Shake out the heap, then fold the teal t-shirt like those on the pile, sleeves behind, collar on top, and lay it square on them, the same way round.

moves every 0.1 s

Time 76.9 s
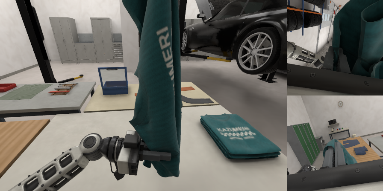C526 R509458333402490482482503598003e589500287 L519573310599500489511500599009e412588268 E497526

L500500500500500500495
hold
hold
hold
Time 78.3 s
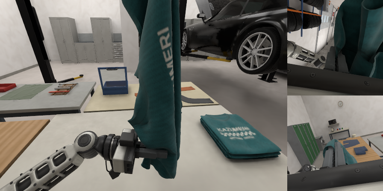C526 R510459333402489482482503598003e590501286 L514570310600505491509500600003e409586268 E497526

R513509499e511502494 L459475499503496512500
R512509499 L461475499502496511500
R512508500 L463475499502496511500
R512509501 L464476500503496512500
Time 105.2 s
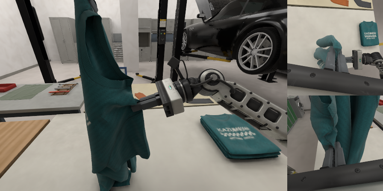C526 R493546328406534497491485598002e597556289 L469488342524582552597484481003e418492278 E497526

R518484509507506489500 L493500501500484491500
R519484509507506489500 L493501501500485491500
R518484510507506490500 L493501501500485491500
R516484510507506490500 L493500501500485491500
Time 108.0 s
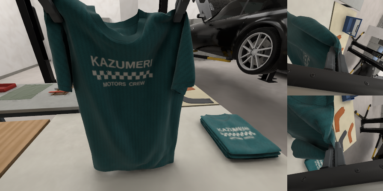C526 R523490353493571570492429570003e578495289 L446491344492571570492429570003e404494271 E497526

hold
hold
hold
E504497
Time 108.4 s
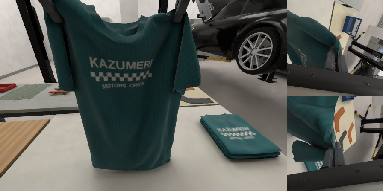C526 R523490353493571570493429570003e579495288 L446491344492571570492429570003e404494271 E497526

E515486
E525475
E525475
hold
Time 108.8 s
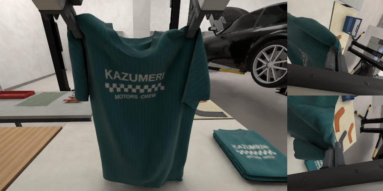C521 R534493350499571571499429571003e584498281 L457493348499571571499429571003e408497279 E502521

hold
hold
hold
hold
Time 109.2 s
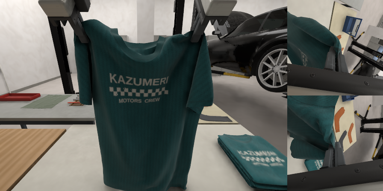C520 R536493349500571571500429571003e585498280 L459493349500571571500429571003e409497280 E503520

hold
hold
hold
hold
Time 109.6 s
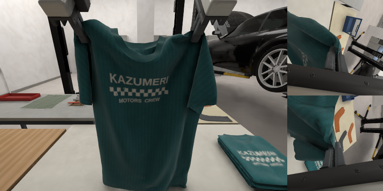C520 R536493349500571571500429571003e585498280 L459493349500571571500429571003e409497280 E503520

hold
hold
hold
hold
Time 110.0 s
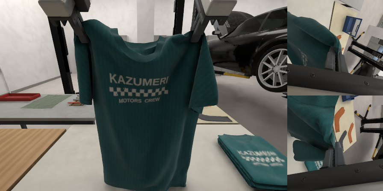C520 R536493349500571571500429571003e585498280 L459493349500571571500429571003e409497280 E503520

hold
hold
hold
hold
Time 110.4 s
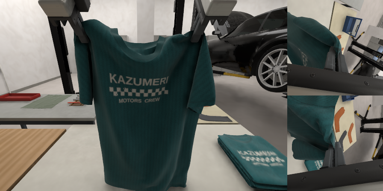C520 R536493349500571571500429571003e585498280 L459493349500571571500429571003e409497280 E503520

hold
hold
hold
hold
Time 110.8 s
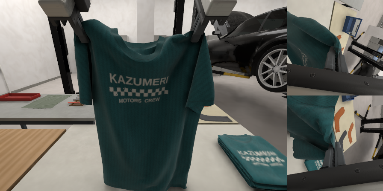C520 R536493349500571571500429571003e585498280 L459493349500571571500429571003e409497280 E503520

hold
hold
hold
hold
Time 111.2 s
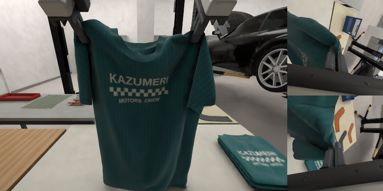C520 R536493349500571571500429571003e585498280 L459493349500571571500429571003e409497280 E503520

hold
hold
hold
hold
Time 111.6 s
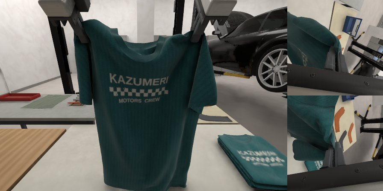C520 R536493349500571571500429571003e585498280 L459493349500571571500429571003e409497280 E503520

hold
hold
hold
R500500500500495498500 L497500500501500505500
R501501500500491496500 L495501501502500511500
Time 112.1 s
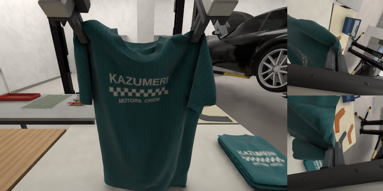C520 R536493349498571571495429571003e585498280 L458493349496570571504429570003e409497280 E503520

R502501499500490496500 L495501501502500513500e503494497
R502501499499491496500 L494500500502500513500e502493496
R501501499499491496500 L494500500502500513500
R501501500499490496500 L493501500502500513500
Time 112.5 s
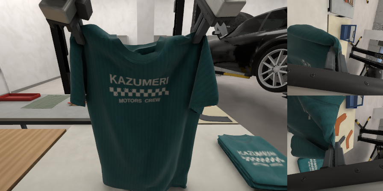C520 R537494349492572569481431570003e587500279 L456494349483566573518429568003e411495279 E503520

R502501500499490496500 L494501500502500513500
R502501499499491496500 L494501500503500514500
R501501499500491495500 L494500501503500514500
R501501500500490495500 L494500501502500514500
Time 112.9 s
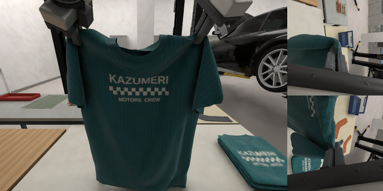C520 R538494349487573567467433567003e589501279 L453494349470558576532432565003e411494279 E503520

R502501500499490496500 L494500500502500513500
R502501499499491496500 L495500500502500512500
L497499500501500508500
hold
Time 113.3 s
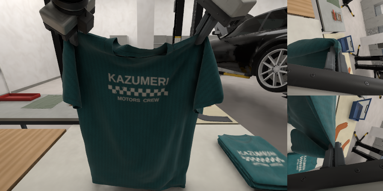C520 R538495349484574565457436564003e590501279 L451494349462552577542436564003e412493278 E503520

R500500500
hold
hold
R500500500500499500500
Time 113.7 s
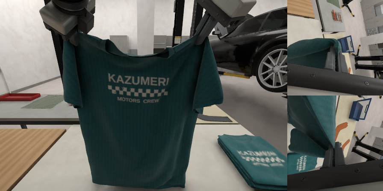C520 R538495349484575565457436564003e590501279 L451494349462552577542436564003e412493279 E503520

hold
hold
hold
hold
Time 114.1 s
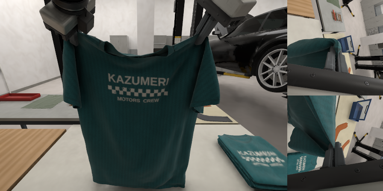C520 R538495349483575565457436563003e590502279 L451494349462552577542436564003e412493279 E503520

hold
hold
hold
hold
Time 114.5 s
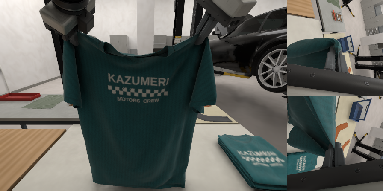C520 R538495349483575565457436563003e590501279 L451494349462552577542436564003e412493279 E503520

hold
hold
hold
hold
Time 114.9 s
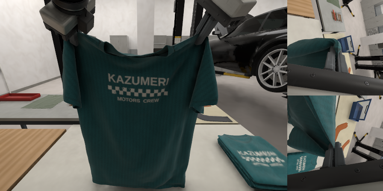C520 R538495349483575565457436563003e590501279 L451494349462552577542436564003e412493279 E503520

hold
hold
hold
hold
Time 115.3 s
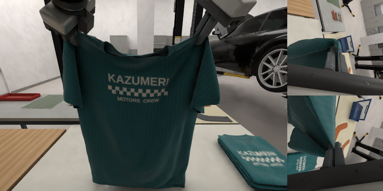C520 R538495349483575565457436563003e590501279 L451494349462552577542436564003e412493279 E503520

hold
hold
hold
hold
hold
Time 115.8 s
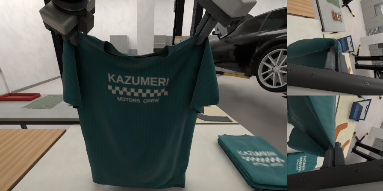C520 R538495349483575565457436563003e590501279 L451494349462552577542436564003e412493279 E503520

hold
hold
hold
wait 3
B505500503
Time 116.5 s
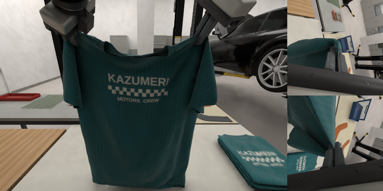C520 R538495349483575565457436563003e590501279 L451494349462552577542436564003e412493279 E503520

B518500509
B533500516
L499503505 B540501519
R500502504 B535501517
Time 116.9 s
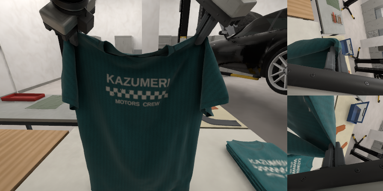C520 R538495349483575565457436563003e590501279 L451494349462552577542436564003e412493278 E503520

B520500510
hold
hold
hold
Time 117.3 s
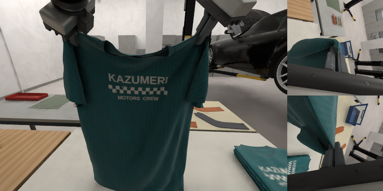C520 R538495349483574565457435563003e589501280 L451494349462552577542436564003e412493279 E503520

hold
hold
hold
hold
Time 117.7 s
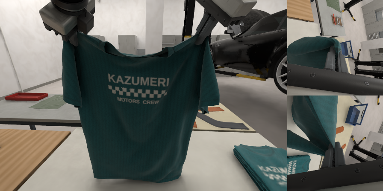C520 R538495349483575565457436563003e590501279 L451494349462552577542436564003e412493278 E503520

hold
hold
hold
hold
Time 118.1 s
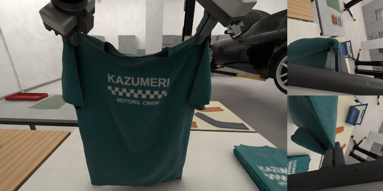C520 R538495349483575565457436563003e590501279 L451494349462552577542436564003e412493278 E503520

E500501
E498516
E495544
E492574
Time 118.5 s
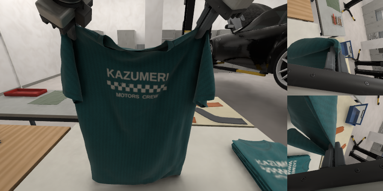C524 R537493349483575564457436563003e589500280 L450493349461552576541436564003e411492278 E503524

E490593
E490591
E493567
hold
